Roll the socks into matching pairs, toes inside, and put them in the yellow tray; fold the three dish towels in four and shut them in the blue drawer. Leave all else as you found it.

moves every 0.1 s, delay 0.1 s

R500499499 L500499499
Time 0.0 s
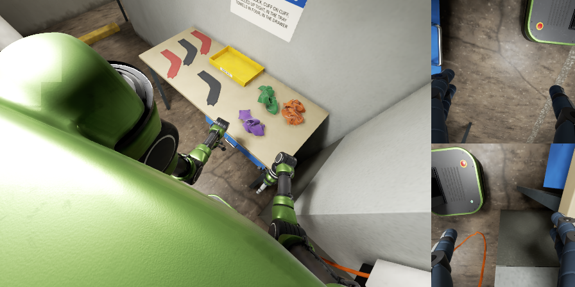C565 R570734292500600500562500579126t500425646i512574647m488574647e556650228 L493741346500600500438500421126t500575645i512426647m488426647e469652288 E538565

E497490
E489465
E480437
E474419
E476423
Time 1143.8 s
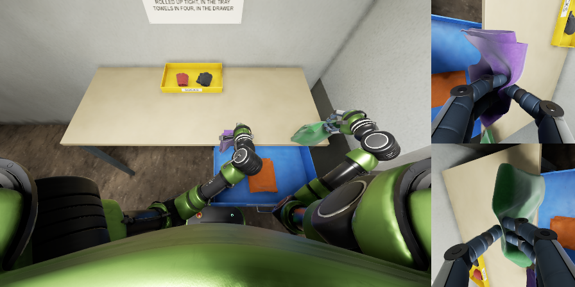C563 R621642346500582557500557418000t500492646i512507648m488509647e565653255 L521652337500584555500445584000t500509645i512496646m488496646e455653252 E500563

R497498499 L498499499
L497499499
hold
R497499499
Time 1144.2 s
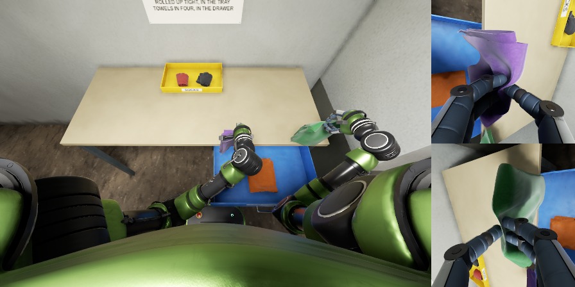C563 R621642346500582557500557418000t500492646i512507648m488509647e565653255 L521652337500584555500445584000t500509645i512496646m488496646e455653252 E500563

R498499499
hold
hold
hold
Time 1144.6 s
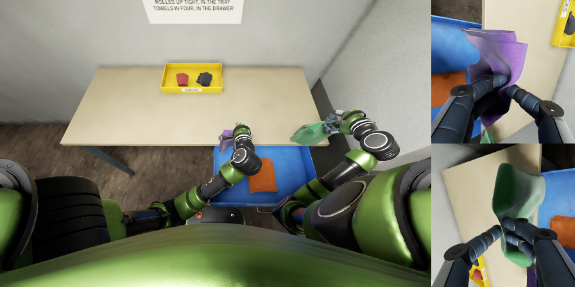C563 R620642347500582557500557418000t500492646i512507648m488509647e564653255 L521651337500584555500445584000t500509645i512496646m488496646e455653252 E500563

hold
hold
hold
hold
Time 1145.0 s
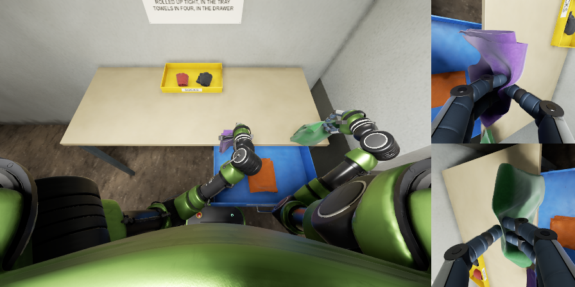C563 R620642347500582557500557418000t500492646i512507648m488509647e564653255 L521652337500584555500445584000t500509645i512496646m488496646e455653252 E500563

hold
hold
L499502496
L498506494
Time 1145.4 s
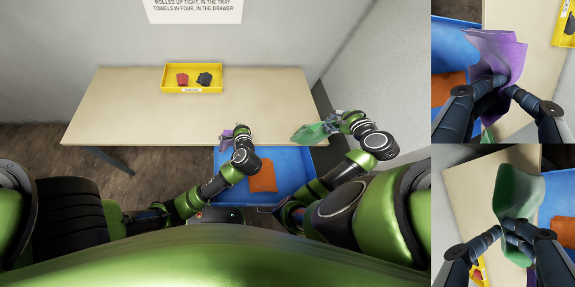C563 R620642347500582557500557418000t500492646i512507648m488509647e564653255 L521652337500584555500445584000t500509645i512496646m488496646e455653252 E500563

L498512490
L498517490499500500500
L499522491
L499527495498500500500
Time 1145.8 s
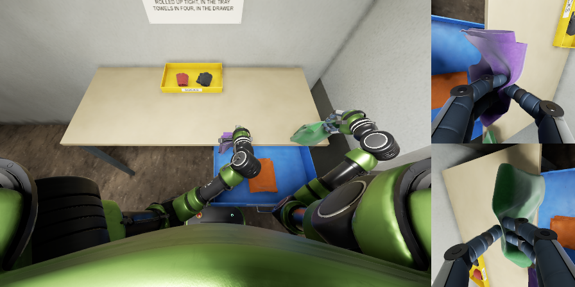C563 R620642347500582557500557418000t500492646i512507648m488509647e564653255 L521654335500584555500445584000t500509645i512496646m488496646e453654251 E500563

L499532498
L499536501
L498537502499500500500
L498538503498500500500
